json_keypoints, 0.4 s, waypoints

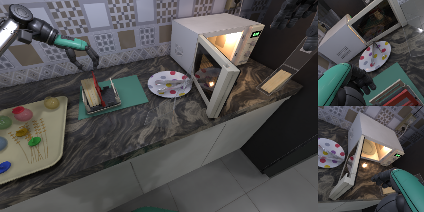R 427 -204 396, 0 1 -100, 100 0 0, 96, tips 15 -12 123, 21 106 124, 4 106 125, -13 107 122, -28 104 102. L 552 371 202, 5 -12 -99, -50 86 -13, 24, tips 15 -28 124, 21 -67 126, 4 -66 125, -13 -67 122, -28 -69 109. Base. Head 8 43. Camera 106 12 484, 69 11 -72, 15 -99 -1
{"right": {"points": [427.0, -204.5, 516.3, 369.4, -203.9, 396.1, 485.4, -203.9, 396.5], "thumb": [14.9, -12.0, 123.1], "index": [21.1, 105.6, 124.2], "middle": [3.9, 106.3, 125.3], "ring": [-12.6, 106.7, 121.6], "little": [-28.2, 104.4, 102.2]}, "left": {"points": [546.1, 385.7, 320.9, 541.1, 390.0, 199.1, 562.8, 352.6, 204.7], "thumb": [15.0, -27.8, 123.9], "index": [20.8, -66.6, 125.5], "middle": [3.8, -66.2, 125.2], "ring": [-12.5, -67.3, 121.9], "little": [-27.9, -69.3, 109.2]}, "base": [0.0, 0.0, 0.000], "head": [0.148, 0.747]}

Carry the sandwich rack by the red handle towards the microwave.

{"right": {"points": [427.4, -204.5, 516.2, 369.8, -203.9, 396.0, 485.8, -204.0, 396.4]}, "left": {"points": [541.0, 398.6, 269.3, 539.9, 400.7, 147.4, 557.1, 361.0, 154.4], "thumb": [15.1, -27.4, 124.0], "index": [20.8, -66.7, 125.2], "middle": [3.8, -66.4, 125.3], "ring": [-12.5, -67.2, 121.9], "little": [-27.8, -70.0, 109.1]}}
